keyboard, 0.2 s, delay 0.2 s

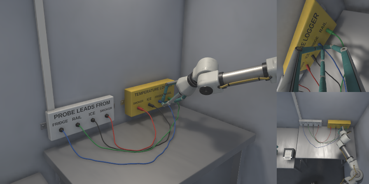R 122 414 1077, -48 67 57, 43 75 -51, 4, tips 0 -10 198, 8 2 199, -7 3 199. Base. Camera 1395, 0 32 95, 100 0 0

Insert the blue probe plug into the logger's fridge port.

> z18 thumb 0 -1 0 index 2 1 0 middle -1 1 0
